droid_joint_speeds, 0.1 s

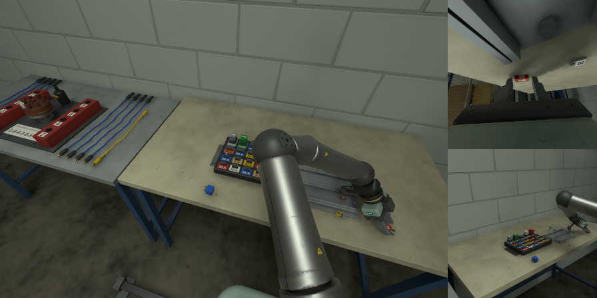R joints -31 70 -65 108 23 38 81, 452 -272 15, -28 -65 -71, 92 -40 0, 41. Torso joints 519. Base. Camera 10 173 688, 67 20 -71, 28 -96 0

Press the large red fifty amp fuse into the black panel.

[0.02, 0.04, 0.03, -0.03, 0.01, 0.00, 0.02, 0.63, 0.000, 0.000, 0.000, 0.00]
